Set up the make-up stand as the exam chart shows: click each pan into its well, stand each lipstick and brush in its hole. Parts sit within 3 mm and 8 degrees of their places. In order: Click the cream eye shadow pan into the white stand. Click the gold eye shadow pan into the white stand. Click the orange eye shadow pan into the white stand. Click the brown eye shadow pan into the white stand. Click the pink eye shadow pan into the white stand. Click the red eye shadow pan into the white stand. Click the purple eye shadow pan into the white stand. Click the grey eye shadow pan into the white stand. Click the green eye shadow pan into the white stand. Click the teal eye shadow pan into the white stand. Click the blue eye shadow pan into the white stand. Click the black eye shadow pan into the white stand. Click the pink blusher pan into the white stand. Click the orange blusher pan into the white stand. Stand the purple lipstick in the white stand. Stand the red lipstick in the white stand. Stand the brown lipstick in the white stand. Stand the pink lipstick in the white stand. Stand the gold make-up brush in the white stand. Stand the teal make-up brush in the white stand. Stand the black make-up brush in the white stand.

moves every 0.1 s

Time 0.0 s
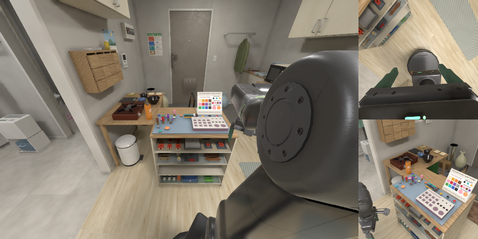C532 R571595346500600500581500441110e531513266

hold
B503502501
B509506504
B519511507
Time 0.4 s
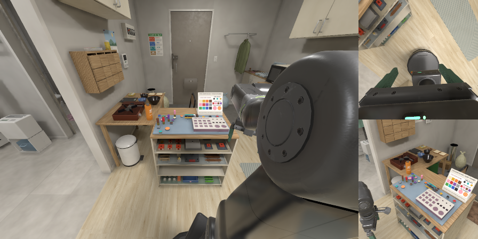C532 R571595346500600500581500441110e531513265

B529516511
B537522514
B544527517
B550530519
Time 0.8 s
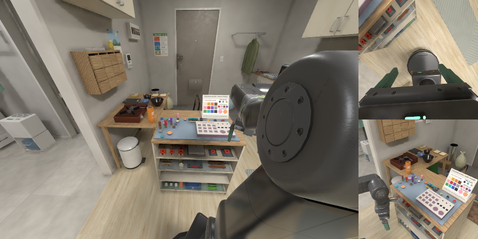C532 R571595346500600500581500441110e531513263

B554532521
B556534522
B557535522
B557535522
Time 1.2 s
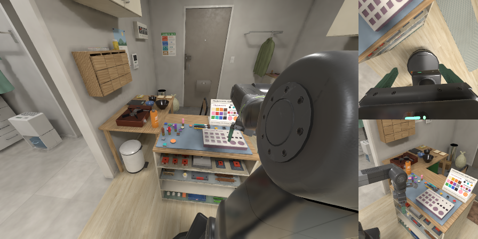C532 R571595346500600500581500441110e531513262

B555533521
B551530520
B545527518
B538523515
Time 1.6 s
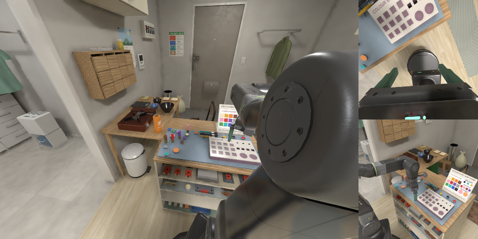C532 R571595346500600500581500441110e531513263

B530518512
B522513508
B512507504
hold
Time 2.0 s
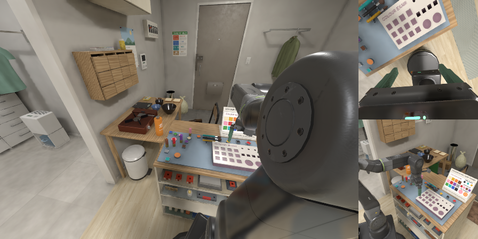C532 R571595346500600500581500441110e531513265

hold
hold
hold
hold
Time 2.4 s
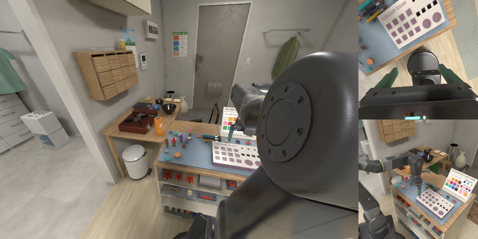C532 R571595346500600500581500441110e531513266

hold
R502495500501499500500
R504490501502498499500
R506484502505495497500
R508478503508492496500
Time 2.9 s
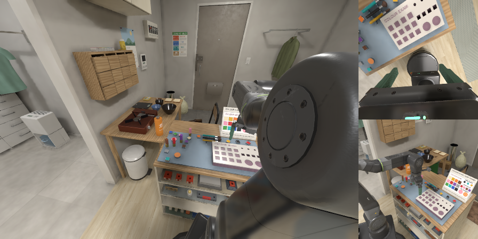C532 R573591346502600504583501444110e531514264

R510472504511490495500
R512470505512488494500
R512468505512488494500
R511468505512488494500
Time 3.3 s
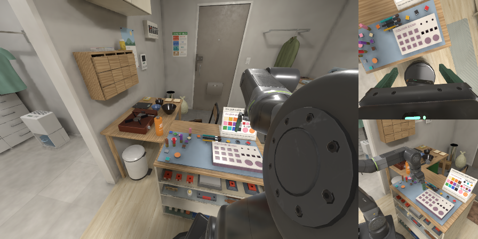C532 R577578348508597521591502459110e527515256

R510472505511489495500
R509477504509491496500
R507482503506495497500
R504488502503497498500
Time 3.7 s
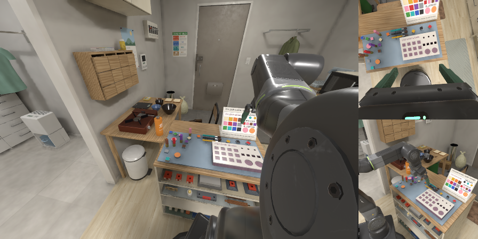C532 R581568350510593535596501471110e525516252

R502494501
R501498500
hold
hold
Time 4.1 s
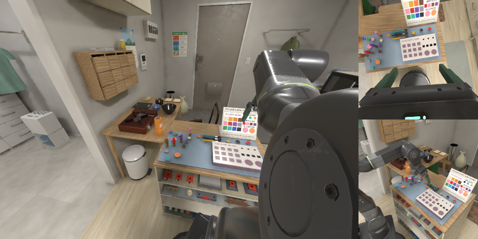C532 R582566350510593536596500473110e524516252

R497504504
R493509509500501500500
R488517516499502501500
R483524523498504502460
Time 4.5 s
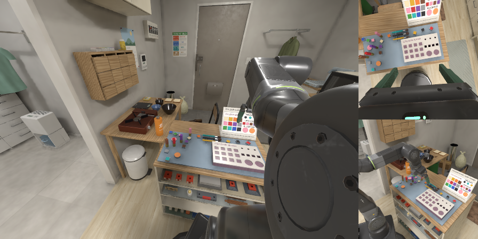C532 R578571355510593535596501470110e526515254

R478530529497506502460
R475534532496507502460
R474535534496508503460
R474535534496508503462
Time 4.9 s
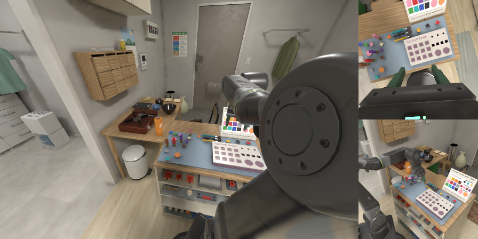C532 R567586369511595528592502460070e532513265

R474535533496508503500
R474535533496508503500
R475535533496508504500
R475535533497508504500
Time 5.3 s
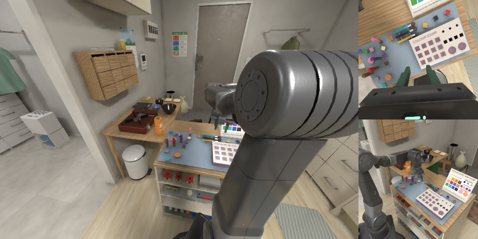C532 R557601384509598520586503449042e534514284

R474535533497508503500
R473535533496508503500
R474535533496508503500
R475534533496508503500
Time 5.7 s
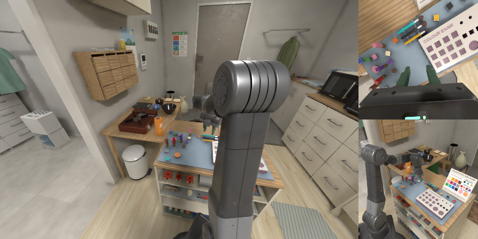C532 R545617398507599513579502438042e531518305

R474534533496508503500
R474534532497507503500
R474534532497507503500
R474534532496508504500
